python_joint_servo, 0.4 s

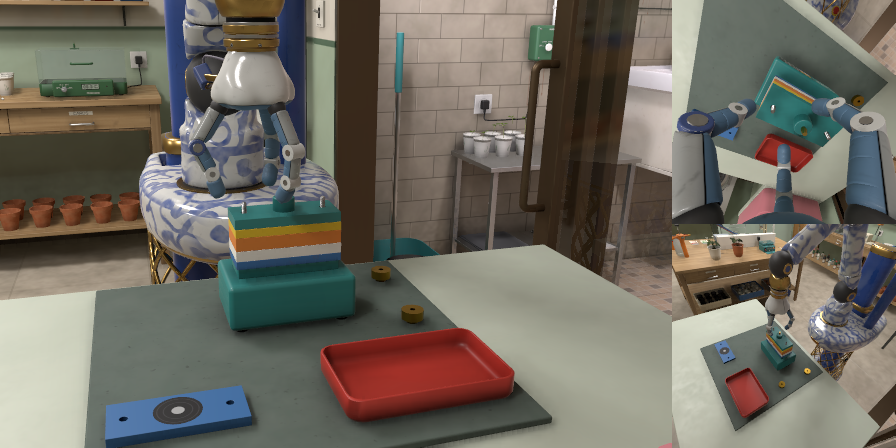R joints 16 12 15 112 -3 57 -89, 453 -18 171, 0 1 -100, 1 100 1, 71, tips 0 -44 146, 38 22 146, -38 22 146. Torso joints 545. Base. Camera 1204 -159 365, -91 29 -30, 30 95 1
arm.servo_j([0.283, 0.204, 0.261, 1.948, -0.051, 0.995, -1.559])
arm.gripper.move(0.071)
arm.move_thumb(0.000, -0.044, 0.146)
arm.move_index(0.038, 0.022, 0.146)
arm.move_middle(-0.038, 0.022, 0.146)
torso.move(0.545)
base.move(0.000, 0.000, 0.000)

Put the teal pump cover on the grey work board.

arm.servo_j([0.275, 0.246, 0.258, 1.990, -0.067, 0.912, -1.543])
arm.gripper.move(0.072)
arm.move_thumb(0.000, -0.043, 0.146)
arm.move_middle(-0.037, 0.022, 0.146)
